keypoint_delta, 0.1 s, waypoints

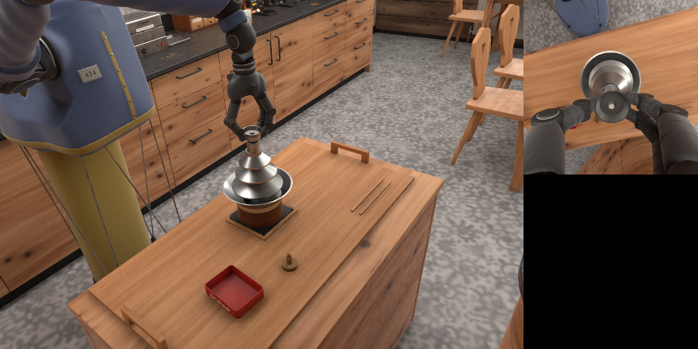R -73 536 1035, 0 100 0, 84 0 55, 40, tips 0 -31 176, 15 31 178, -15 32 178. Base. Camera 863, -4 55 83, 100 8 0

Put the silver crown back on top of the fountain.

R499507500512500507489500492t500506499i500495499m500495499 B500500500
